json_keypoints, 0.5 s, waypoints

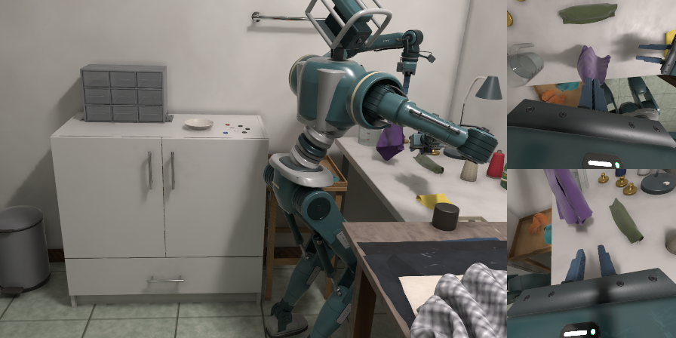R 382 -61 891, 32 78 -54, 92 -38 0, 25. L 426 108 1077, 0 -1 -100, -58 -82 1, 2. Base. Camera -842 -1400 1416, 36 87 -35, 93 -37 4
{"right": {"points": [342.9, -155.1, 955.3, 361.0, -52.9, 891.1, 402.3, -70.1, 890.9]}, "left": {"points": [426.8, 109.5, 1197.4, 420.2, 99.6, 1077.5, 432.7, 117.2, 1077.3]}, "base": [0.0, 0.0, 0.000]}

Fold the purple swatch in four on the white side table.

{"right": {"points": [349.2, -124.0, 949.2, 367.3, -21.8, 885.0, 408.6, -38.9, 884.9]}, "left": {"points": [426.8, 109.5, 1190.1, 420.5, 100.0, 1070.2, 432.6, 116.9, 1070.0]}, "base": [-0.1, 0.0, 0.000]}
